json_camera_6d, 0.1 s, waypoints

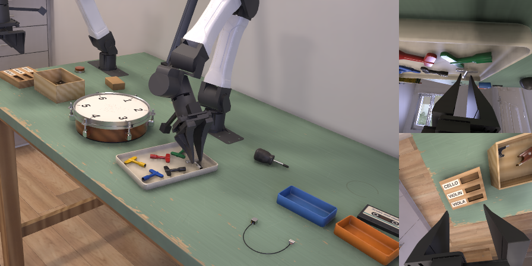R -589 -278 1489, -8 89 45, 66 39 -65, 75. L -10 61 1137, 32 92 -21, 88 -21 42, 18. Camera 568, 10 -90 -43
{"right": {"position": [-0.589, -0.278, 1.489], "rotation": [0.751, -0.240, 0.615, 0.655, 0.388, -0.648], "gripper": 0.075}, "left": {"position": [-0.010, 0.061, 1.137], "rotation": [-0.341, 0.319, 0.884, 0.884, -0.212, 0.418], "gripper": 0.018}}

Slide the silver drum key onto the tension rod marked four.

{"right": {"position": [-0.589, -0.278, 1.489], "rotation": [0.751, -0.240, 0.616, 0.655, 0.388, -0.648], "gripper": 0.075}, "left": {"position": [-0.011, 0.065, 1.140], "rotation": [-0.343, 0.322, 0.883, 0.882, -0.214, 0.421], "gripper": 0.018}}
